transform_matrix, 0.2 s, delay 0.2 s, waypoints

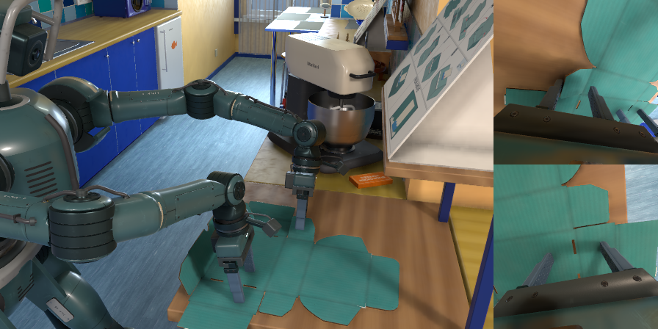R 524 -37 16, 18 0 -98, -2 -100 0, 89. L 614 188 33, -2 -27 -96, 1 -96 27, 50. Base. Camera 684 -839 658, -17 89 -42, 98 20 1
right matrix: 0.983 -0.018 0.183 0.524 -0.018 -1.000 -0.001 -0.037 0.183 -0.002 -0.983 0.016; gripper: 0.089
left matrix: 1.000 0.011 -0.019 0.614 0.006 -0.963 -0.268 0.188 -0.021 0.268 -0.963 0.033; gripper: 0.050
base: 0.000 0.000 0.000

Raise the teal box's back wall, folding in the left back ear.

right matrix: 0.985 -0.013 0.170 0.523 -0.013 -1.000 0.002 -0.040 0.170 -0.005 -0.986 -0.005; gripper: 0.090
left matrix: 1.000 -0.023 -0.019 0.618 -0.027 -0.976 -0.218 0.165 -0.013 0.219 -0.976 0.045; gripper: 0.022
